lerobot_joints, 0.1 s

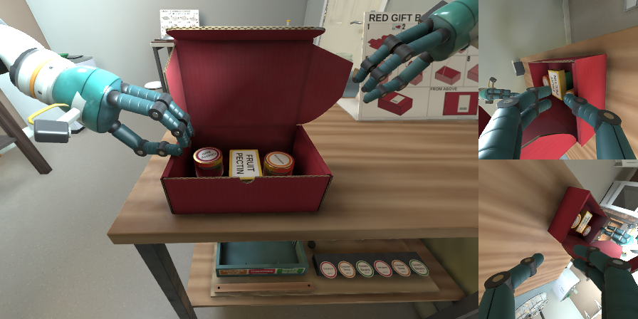R joints 61 72 -55 83 127 -65 -104, 512 -254 159, 10 69 -72, -47 67 58, 45, tips 0 -31 146, 12 31 147, -12 31 147. L joints 48 52 -45 95 -69 57 107, 447 69 105, -3 -82 -57, 21 55 -81, 18, tips 0 17 145, 12 -18 146, -12 -18 147. Torso joints 486. Base. Head -4 37. Camera 193 -6 258, 80 -6 -60, -7 -100 0
{"right_j1.pos": 60.5, "right_j2.pos": 71.9, "right_j3.pos": -55.0, "right_j4.pos": 82.8, "right_j5.pos": 126.5, "right_j6.pos": -64.7, "right_j7.pos": -104.0, "right_grip.pos": 35, "right_thumb_x.pos": 0.0, "right_thumb_y.pos": -31.2, "right_thumb_z.pos": 145.7, "right_index_x.pos": 11.5, "right_index_y.pos": 30.6, "right_index_z.pos": 146.5, "right_middle_x.pos": -11.5, "right_middle_y.pos": 30.5, "right_middle_z.pos": 146.7, "left_j1.pos": 48.0, "left_j2.pos": 51.9, "left_j3.pos": -45.4, "left_j4.pos": 95.2, "left_j5.pos": -68.6, "left_j6.pos": 57.0, "left_j7.pos": 106.6, "left_grip.pos": 14, "left_thumb_x.pos": 0.0, "left_thumb_y.pos": 16.8, "left_thumb_z.pos": 144.7, "left_index_x.pos": 11.5, "left_index_y.pos": -18.0, "left_index_z.pos": 146.4, "left_middle_x.pos": -11.5, "left_middle_y.pos": -17.9, "left_middle_z.pos": 146.7, "t1.pos": 486.3, "forward.pos": 0.0, "left.pos": 0.0, "turn_left.pos": 0.0, "pan.pos": -4.0, "tilt.pos": 37.0}

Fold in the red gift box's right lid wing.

{"right_j1.pos": 59.7, "right_j2.pos": 64.8, "right_j3.pos": -50.8, "right_j4.pos": 70.3, "right_j5.pos": 128.4, "right_j6.pos": -69.9, "right_j7.pos": -123.3, "right_grip.pos": 36, "right_thumb_x.pos": 0.0, "right_thumb_y.pos": -31.5, "right_thumb_z.pos": 145.9, "right_index_x.pos": 11.5, "right_index_y.pos": 30.7, "right_index_z.pos": 146.5, "right_middle_x.pos": -11.5, "right_middle_y.pos": 30.5, "right_middle_z.pos": 146.6, "left_j1.pos": 47.5, "left_j2.pos": 51.4, "left_j3.pos": -45.6, "left_j4.pos": 94.3, "left_j5.pos": -68.7, "left_j6.pos": 57.1, "left_j7.pos": 105.6, "left_grip.pos": 36, "left_thumb_x.pos": 0.0, "left_thumb_y.pos": 44.5, "left_thumb_z.pos": 148.7, "left_index_x.pos": 11.5, "left_index_y.pos": -18.4, "left_index_z.pos": 147.1, "left_middle_x.pos": -11.5, "left_middle_y.pos": -17.9, "left_middle_z.pos": 147.0, "t1.pos": 485.3, "forward.pos": 0.1, "left.pos": 0.0, "turn_left.pos": 0.0, "pan.pos": -4.0, "tilt.pos": 37.0}
